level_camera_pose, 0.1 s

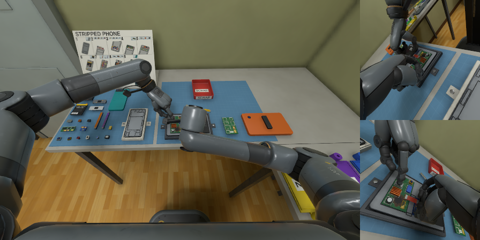R 40 507 374, 0 100 4, 16 -4 99, 4, tips 17 32 108, 25 60 109, 6 44 75, -13 40 67. L -85 498 432, -3 100 2, -92 -3 38, 0, tips 35 -77 95, 29 -110 121, 6 -40 65, -13 -38 59. Base. Head 0 52. Camera 1338, 0 78 62, 100 0 0
R510627343500600504516496599004t500500500i500500500m500500500r500500500 L479625358497600502408497538000t500500500i500500500m500500500r500500500 B500500500 E500500

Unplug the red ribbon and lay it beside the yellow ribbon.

R510629344500600503516497599003i500500501 L478627358494600503408494538000i499510503m500500501 E500499
